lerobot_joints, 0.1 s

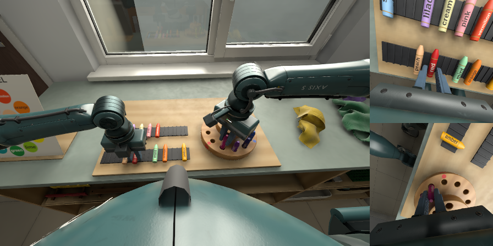R joints 98 46 -101 125 -89 82 -49, 357 -149 95, 0 1 -100, 79 61 0, 14. L joints 71 48 -85 127 75 -91 79, 341 155 36, 0 0 -100, 1 -100 0, 22. Torso joints 281. Base. Head -3 49. Camera 107 -4 466, 66 -3 -75, -5 -100 0
{"right_j1.pos": 97.9, "right_j2.pos": 45.8, "right_j3.pos": -101.3, "right_j4.pos": 125.2, "right_j5.pos": -88.7, "right_j6.pos": 81.9, "right_j7.pos": -49.1, "right_grip.pos": 13, "left_j1.pos": 71.3, "left_j2.pos": 47.7, "left_j3.pos": -84.6, "left_j4.pos": 126.9, "left_j5.pos": 75.0, "left_j6.pos": -90.9, "left_j7.pos": 79.3, "left_grip.pos": 20, "t1.pos": 280.6, "forward.pos": 0.0, "left.pos": 0.0, "turn_left.pos": 0.0, "pan.pos": -2.9, "tilt.pos": 48.7}

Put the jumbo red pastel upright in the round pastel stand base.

{"right_j1.pos": 96.4, "right_j2.pos": 45.7, "right_j3.pos": -102.2, "right_j4.pos": 125.0, "right_j5.pos": -90.7, "right_j6.pos": 80.9, "right_j7.pos": -48.9, "right_grip.pos": 8, "left_j1.pos": 71.0, "left_j2.pos": 47.7, "left_j3.pos": -84.9, "left_j4.pos": 126.7, "left_j5.pos": 74.5, "left_j6.pos": -90.6, "left_j7.pos": 79.2, "left_grip.pos": 10, "t1.pos": 280.7, "forward.pos": -0.1, "left.pos": 0.1, "turn_left.pos": 0.0, "pan.pos": -2.9, "tilt.pos": 48.7}
